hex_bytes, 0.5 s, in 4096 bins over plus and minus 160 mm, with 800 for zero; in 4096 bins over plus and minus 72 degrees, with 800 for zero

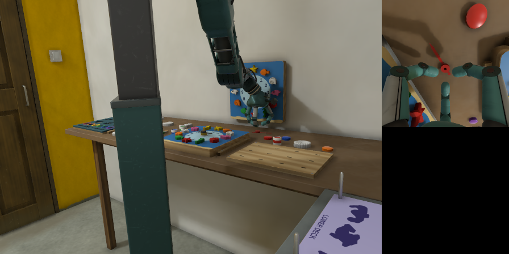R 288 294 1227, 0 100 -1, -100 0 -10, 31, tips 0 -24 137, 21 12 137, -20 12 136. Base. Camera 325, -1 22 97, 100 6 0

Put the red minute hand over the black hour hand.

7FB7FD833800800800CA6800800800800800800800800800800800800
